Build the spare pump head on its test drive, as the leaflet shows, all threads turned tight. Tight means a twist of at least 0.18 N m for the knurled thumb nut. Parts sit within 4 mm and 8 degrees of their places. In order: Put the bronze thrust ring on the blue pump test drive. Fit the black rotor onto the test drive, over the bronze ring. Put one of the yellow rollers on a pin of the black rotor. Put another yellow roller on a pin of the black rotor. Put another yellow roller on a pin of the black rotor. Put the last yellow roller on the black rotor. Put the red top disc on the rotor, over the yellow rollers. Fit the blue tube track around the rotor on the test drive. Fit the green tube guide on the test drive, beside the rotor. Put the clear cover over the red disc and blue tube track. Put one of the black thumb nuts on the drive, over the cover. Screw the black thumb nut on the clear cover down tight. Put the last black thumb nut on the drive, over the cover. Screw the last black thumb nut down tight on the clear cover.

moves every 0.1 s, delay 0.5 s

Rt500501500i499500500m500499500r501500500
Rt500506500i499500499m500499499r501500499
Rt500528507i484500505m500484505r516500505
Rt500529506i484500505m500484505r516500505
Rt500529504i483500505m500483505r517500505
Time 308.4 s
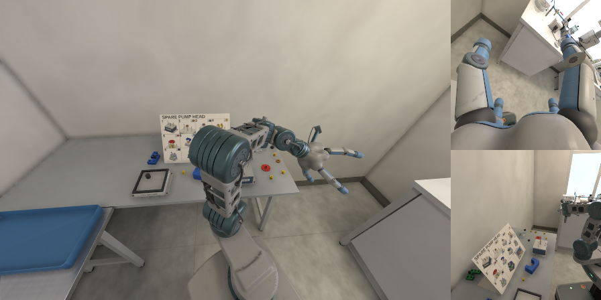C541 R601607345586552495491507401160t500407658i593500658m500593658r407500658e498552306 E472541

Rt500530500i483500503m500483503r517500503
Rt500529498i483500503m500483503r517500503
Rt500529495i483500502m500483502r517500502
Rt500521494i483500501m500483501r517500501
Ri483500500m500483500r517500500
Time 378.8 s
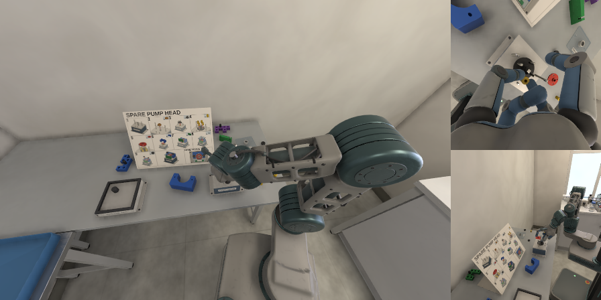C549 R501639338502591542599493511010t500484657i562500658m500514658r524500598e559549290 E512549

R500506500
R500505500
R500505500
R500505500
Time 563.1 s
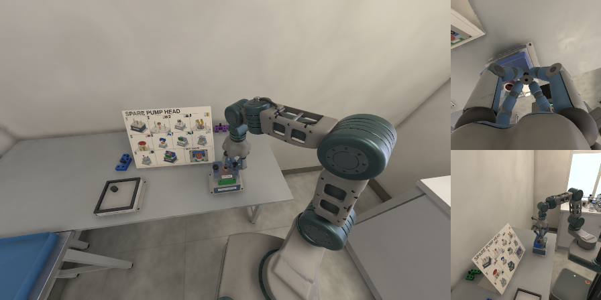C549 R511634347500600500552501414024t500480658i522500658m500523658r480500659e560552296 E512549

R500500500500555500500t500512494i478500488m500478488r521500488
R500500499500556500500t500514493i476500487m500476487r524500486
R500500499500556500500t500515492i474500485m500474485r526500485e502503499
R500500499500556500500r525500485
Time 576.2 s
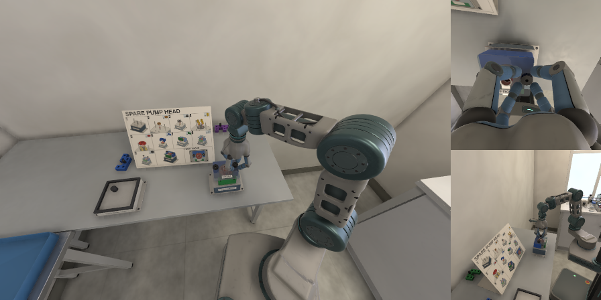C549 R511635347499600500583501445032t500475657i526500657m500526658r475500657e560552296 E512549

R500498500500444499500
R500500500501444500500
R500500500500444500500
R501500500500444500500t500498501
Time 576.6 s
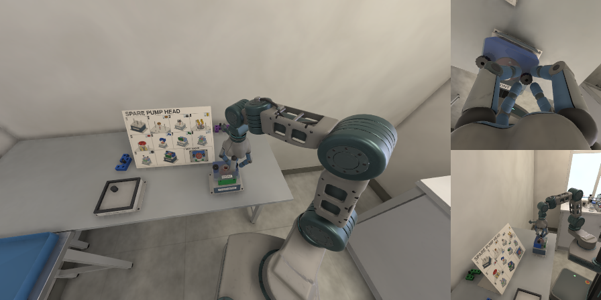C549 R511634347499600500600501508031t500476657i525500657m500526657r475500657e560552296 E512549

R500500500500444500500t500499500
R500500500501444500500
R500500501501444500500
R500500500500444500500
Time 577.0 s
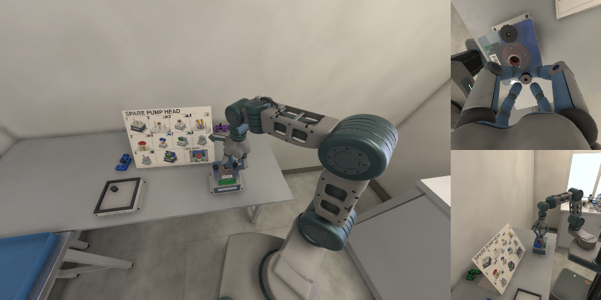C549 R511634347499600500569501573032t500475657i525500657m500526657r475500657e560552296 E512549

R500500500500444499500
R500500500500444499500
R500499500500444500500
R500499500500445500500
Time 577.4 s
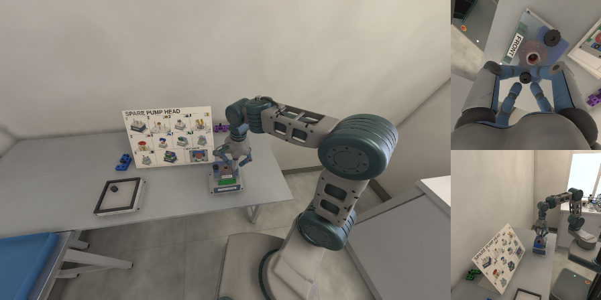C549 R511634347499600500492500600033t500474657i525500657m500526657r475500657e560552296 E512549

R500500500501445500500
R499500500501444500500
R500500499500444500500
R500500500500444499500
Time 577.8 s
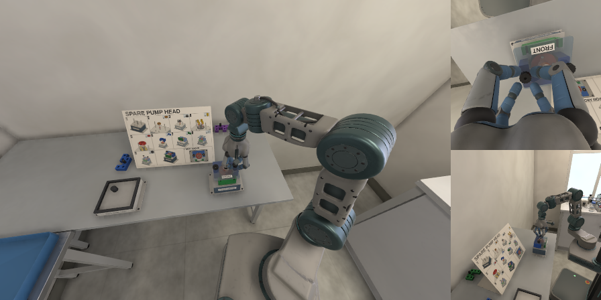C549 R511634347499600499420500561033t500474657i525500657m500526657r475500657e560552296 E512549

R500500500500444499500e500503500
R500500500500444500500
R501500499500444500500
R500500500501444500500
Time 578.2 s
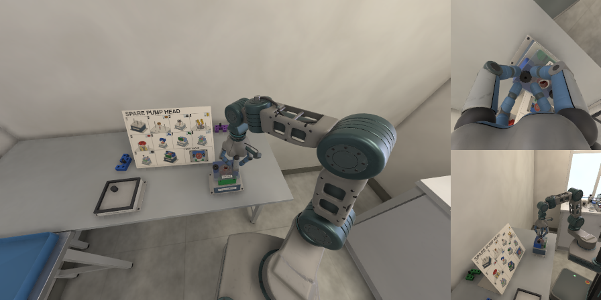C549 R511634347499600500402499482032t500474657i525500657m500525657r475500657e560552296 E512549

R499501500501444500500
R500501500500444500500
R500502500500444500500
R500504500500449500500
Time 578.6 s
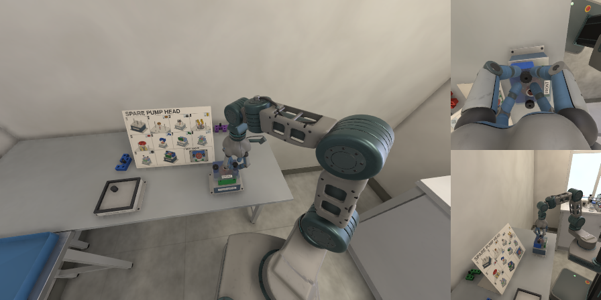C549 R511634347500600499447500415032t500474657i525500657m500525657r475500657e559553297 E512549

R500503499500470500500
R500501499500490500500r497500501
R500500500r496500501
hold
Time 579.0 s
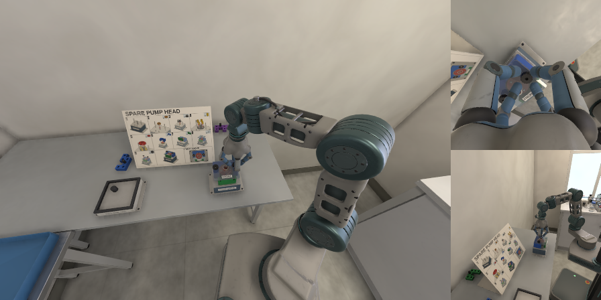C549 R511634347500600500528500404032t500474657i525500657m500525657r476500657e559552296 E512549

Rt500504500i496500500m500496500r502500501
hold
Rt500504500i496500500m500496500r503500501
Rt500504500i496500500m500496500r504500500
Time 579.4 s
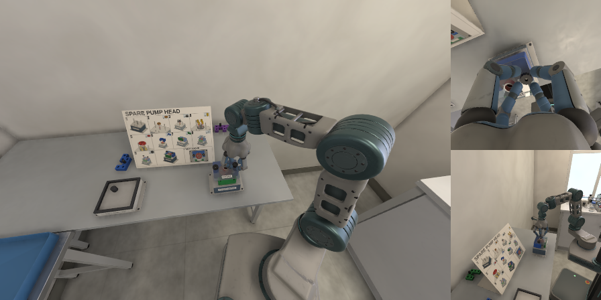C549 R511635347500600500553500415032t500474657i525500657m500525657r477500657e560552296 E512549

Rt500504500i501500500m500501500r505500500
Rt500504500i501500500m500501500r501500500
Rt500503498i493500497m500493497r507500497
Rt500508495i482500492m500482492r516500492
R500500500500505500500t500508495i483500492
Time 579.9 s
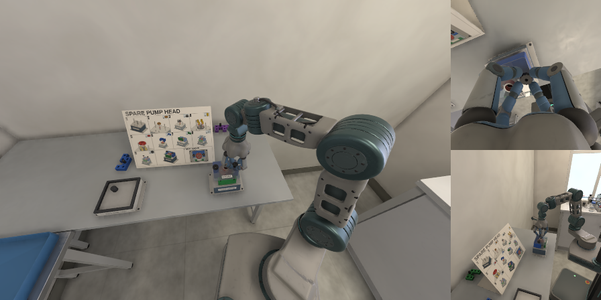C549 R511635347500600500552500415025t500479657i522500658m500522658r479500658e560552296 E512549

R500500500500524500500t500510495i483500492m500481491r518500491
R500500500500543500500t500510495i482500491m500480490r519500490
R500500500500551500500t500511495i480500490m500479489r520500489
R500500500500552500500t500513494i478500488m500477488r523500487
R500500500500553500500t500514492i475500486m500474485r525500485e500503501
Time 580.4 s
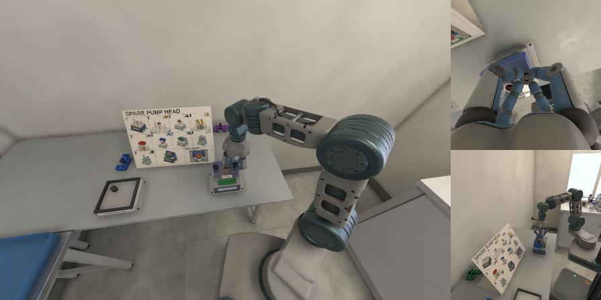C549 R511635347500600500552500414021t500481656i520500657m500521657r481500658e559552296 E512549

R500500500500553500500t500515492i474500485r526500484
R500500499500553500500
R500500499500553500500m500474485
R500499499500553500500
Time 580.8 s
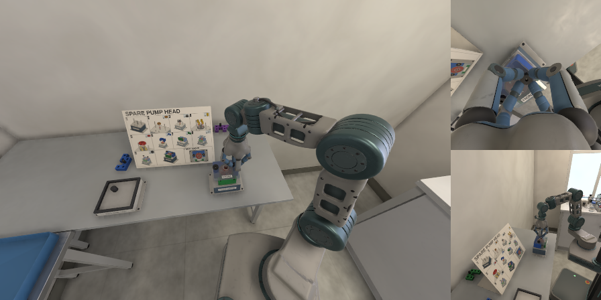C549 R511635347500600500492500400020t500481656i520500657m500520657r481500657e559552296 E512549

R499499499500552500500
R499500499500552500500
R499500499500553500500
R499500500500553500500
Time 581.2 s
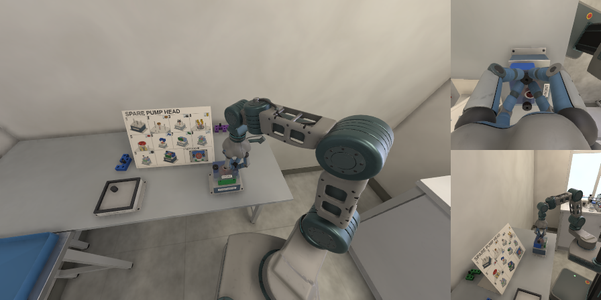C549 R511635347500600500424500435019t500482656i520500657m500520657r482500657e560553296 E512549

R499500500500550500500
R499499500500540501500
R498499500500531501500
R498500500500527500500
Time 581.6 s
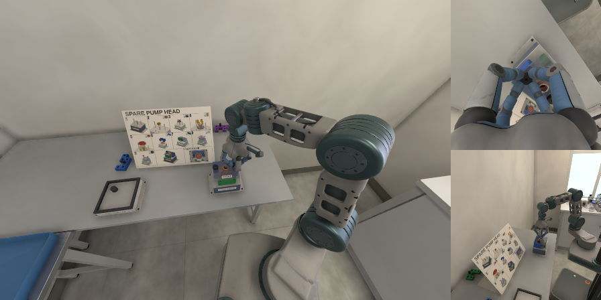C549 R511635347500600500400500508019t500482656i520500657m500520657r482500657e559552296 E512549

R498500500500526500500
R498499500500525500500
R498499500500525500500e501504500
R498500500500526500500
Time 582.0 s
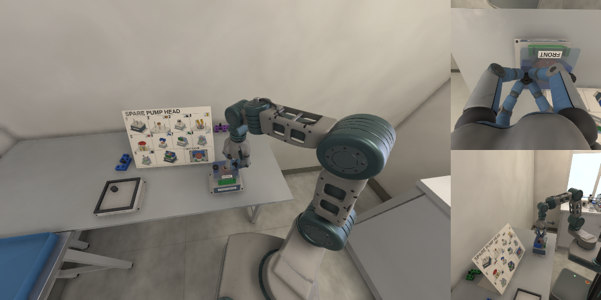C549 R511635347500600500431500572019t500482656i520500657m500520657r482500657e559552296 E512549

R498499500500526501500
R498500501500525501500
R498499501500525501500
R498499501500526500500
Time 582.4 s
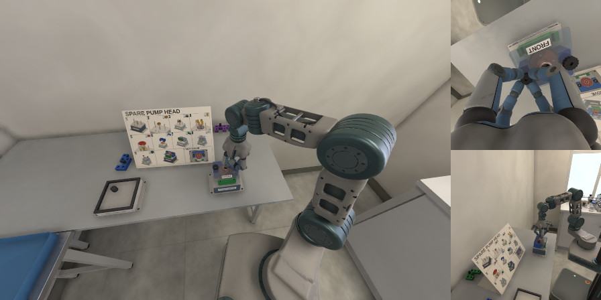C549 R511635347500600500458500591019t500482656i520500657m500520657r482500657e560552296 E512549

R498499501500526500500
R498499501501526500500t500514493i475501486m499474485r526501484
R498499501501525501500i475501486m499474485r526501484
R498499501500525501500i475501486m499474485r526501484
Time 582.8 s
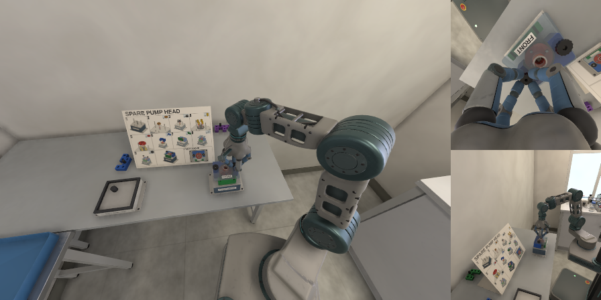C549 R511635347500600500496500600019t500482656i520500657m500520657r482500657e560553296 E512549

R498499501500526501500i475501485m499474485r526501484
R498499501500526500500i475501485m499474485r526501484
R499499501500526500500i475501485m499474485r526502484
R499500501500526500500i474501485m499474485r526502484
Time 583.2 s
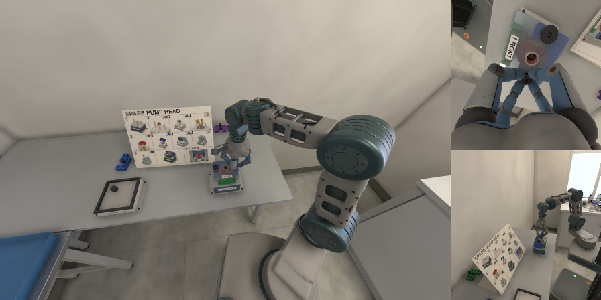C549 R511635347500600500534500594019t500482656i520500657m500520657r481500657e560552296 E512549

R499500501501527500500i474501485m499473484r526502484
R499499501501527500500i474502485m499473484r526502484
R499499501500526501500i475502485m499473484r526502484
R500499501500526501500t500513493i475502485m499473484r526502484
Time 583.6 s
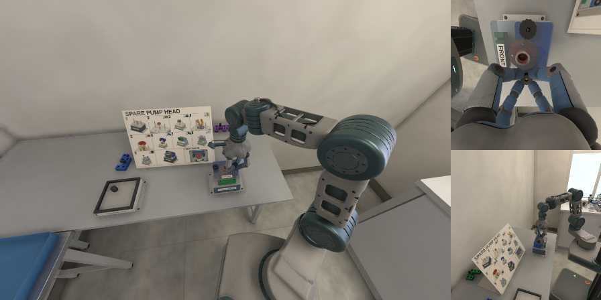C549 R511635347500600500566500575020t500482656i520500657m500520657r481500657e559552296 E512549

R499499501500526500500i476502486m499474485r526502484
R499499501500527500500i476502486m499474485r526502484
R499499501500525500500i476502486m498474485r526502484
R499499500500519500500i476502486m498474485r526502484
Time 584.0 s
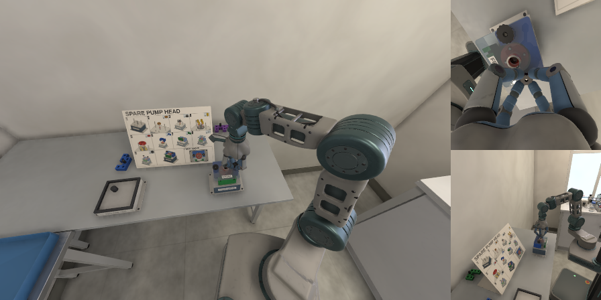C549 R511635347500600500590500544019t500482656i519500657m500520657r482500657e560552296 E512549

R499499500500513500500i476502486m498474485r526502484
R500499500501510501500i476502486m498474485r526502484
R500499501501509501500i476502486m498474485r526502484
R499499501500509500500i476502486m498474485r526502484
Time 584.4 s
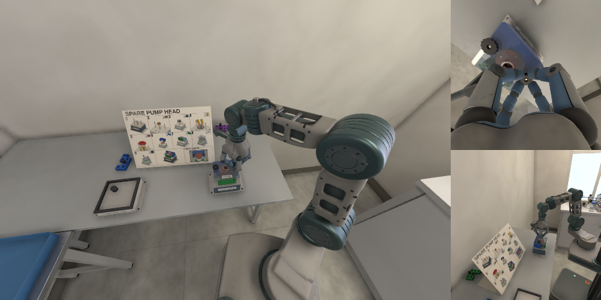C549 R511635347500600500600500504018t500482656i519500656m500519657r482500657e559552296 E512549

R499499501500510500500i476502486m498474485r526502484
R500500500500499500500i476502486m498474485r526502484
Ri476502486m498474485r526502484
Ri476502486m498474485r526502484
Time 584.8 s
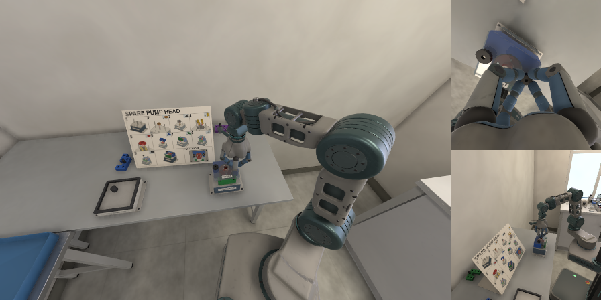C549 R511635347500600501599500488018t500482656i519500656m500519657r482500657e559552296 E512549

Ri476502486m498474485r526502484
Ri476502486m498474485r526502484
Rt500510495i480502489m498479488r521502487
Rt500504498i492501496m499492496r508501496
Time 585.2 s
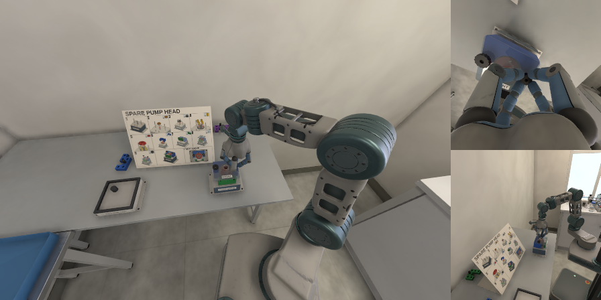C549 R511635347500600500599500487018t500482656i519500656m500519657r482500657e559552296 E512549

Rt500499500i501500500m500501500r499500500
Rt500497500i503500500m500503500r497500500
Rt500497500i503500500m500503500r497500500
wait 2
Rt500498500i502500500m500501500r497500500
Rt500497501m500502500
Ri502500500
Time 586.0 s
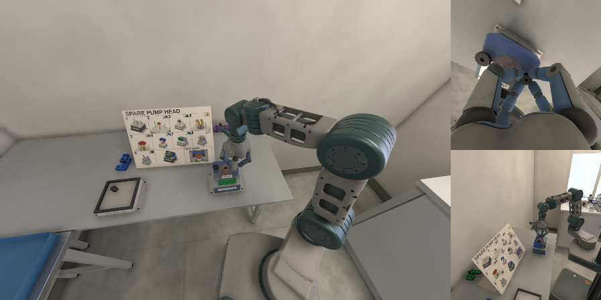C549 R511635347500600500599500487023t500480656i521500657m500522657r479500657e559552296 E512549

Rt500498501
Ri502500501
Ri501500501
R500499500r499500500
R500495500
R500489500500499500500
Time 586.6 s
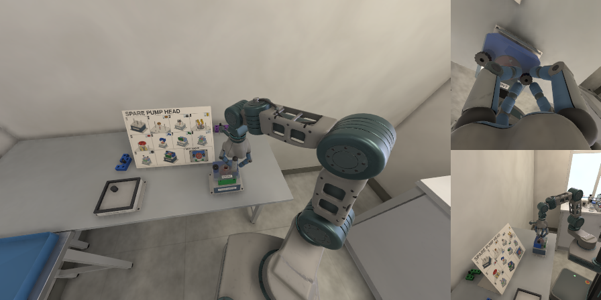C549 R511635347500600500599500486031t500475657i525500657m500525657r475500657e559552296 E512549

R496485500500490500500
R492485499500478500500
R487491498500464500500
R484497498500453500500
R482500498500448500500
R482501498500447500500
